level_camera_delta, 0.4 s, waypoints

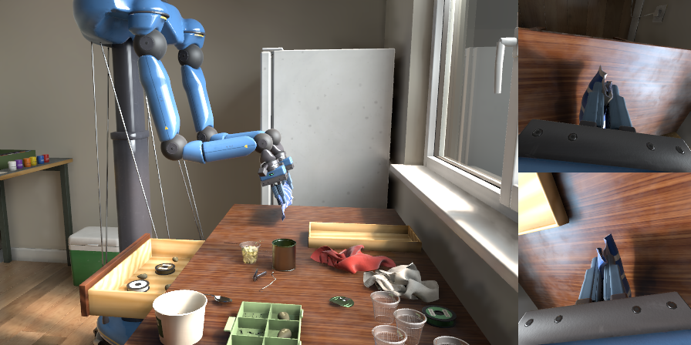R 83 370 1530, 32 95 -6, -93 33 17, 7. L 126 371 1773, 32 95 -7, 93 -33 -17, 10. Base. Camera 1215, 0 17 99, 100 0 0

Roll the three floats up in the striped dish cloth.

R514499498500500500498 L514499498500500500498 B500500500
